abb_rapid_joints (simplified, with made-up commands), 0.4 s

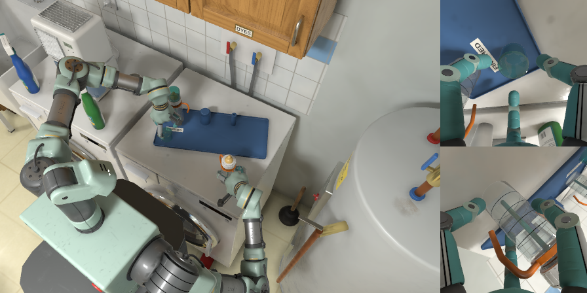R joints 22 28 -28 116 -154 84 143, 500 -83 64, 44 60 -67, 39 55 74, 66, tips 0 -50 147, 34 16 152, -33 12 152. L joints 95 41 -117 95 -111 78 -122, 517 253 75, 0 0 -100, -89 -45 0, 68, tips 0 42 146, 36 -21 147, -36 -20 146. Torso joints 437. Base. Camera -41 -389 1252, 45 29 -85, 58 -81 2
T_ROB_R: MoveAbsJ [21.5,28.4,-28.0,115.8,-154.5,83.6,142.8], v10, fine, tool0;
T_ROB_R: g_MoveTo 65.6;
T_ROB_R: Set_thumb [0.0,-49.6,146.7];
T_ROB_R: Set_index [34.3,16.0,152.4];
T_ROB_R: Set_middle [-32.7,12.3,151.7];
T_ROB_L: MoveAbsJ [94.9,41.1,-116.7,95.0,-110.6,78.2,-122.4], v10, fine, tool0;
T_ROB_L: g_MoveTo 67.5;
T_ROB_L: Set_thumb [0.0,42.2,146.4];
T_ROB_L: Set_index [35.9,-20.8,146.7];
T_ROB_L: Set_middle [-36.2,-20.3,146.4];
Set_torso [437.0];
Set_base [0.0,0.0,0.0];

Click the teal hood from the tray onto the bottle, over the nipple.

T_ROB_R: MoveAbsJ [21.7,28.3,-28.2,115.5,-154.5,83.7,142.7], v10, fine, tool0;
T_ROB_R: g_MoveTo 51.1;
T_ROB_R: Set_thumb [0.0,-49.8,146.7];
T_ROB_R: Set_index [11.6,9.3,147.1];
T_ROB_R: Set_middle [-11.8,9.5,147.1];
T_ROB_L: MoveAbsJ [91.9,40.5,-116.4,93.0,-110.9,76.0,-121.9], v50, fine, tool0;
T_ROB_L: g_MoveTo 67.7;
T_ROB_L: Set_thumb [0.0,42.7,146.4];
T_ROB_L: Set_index [36.1,-20.8,146.7];
T_ROB_L: Set_middle [-36.7,-19.9,146.4];
